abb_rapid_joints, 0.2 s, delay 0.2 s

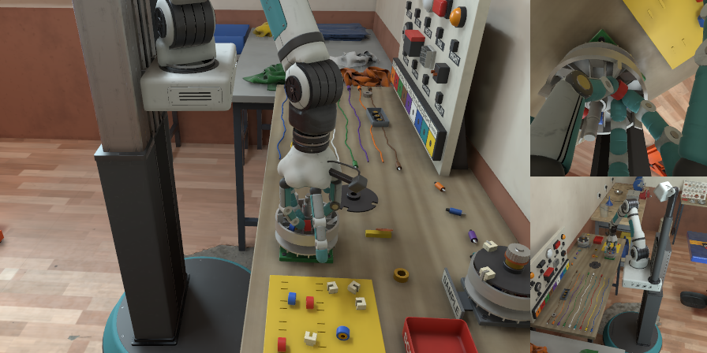R joints 60 31 110 0 39 130, 315 -433 86, 0 0 -100, -99 17 0, 10, tips 0 -14 147, 102 -33 138, 7 10 147, -8 11 147, -102 -33 138. Torso joints 729. Base. Camera 235 -1089 565, 1 86 -51, 100 -1 0
MoveAbsJ [59.5,31.2,109.7,0.1,39.1,130.3], vmax, fine, tool0;
g_MoveTo 10.5;
Set_thumb [0.0,-14.2,146.6];
Set_index [101.9,-32.9,138.0];
Set_middle [6.9,9.5,146.8];
Set_ring [-8.2,11.0,147.1];
Set_little [-101.9,-32.7,137.7];
Set_torso [728.7];
Set_base [0.0,0.0,0.0];

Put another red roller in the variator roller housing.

MoveAbsJ [58.6,31.2,110.7,-3.0,36.9,134.2], vmax, fine, tool0;
g_MoveTo 0.0;
Set_thumb [0.0,-9.7,144.7];
Set_index [101.8,-32.9,138.1];
Set_middle [5.1,6.9,145.4];
Set_ring [-6.1,8.1,145.3];
Set_little [-102.4,-32.9,137.8];
Set_base [0.0,0.1,0.0];
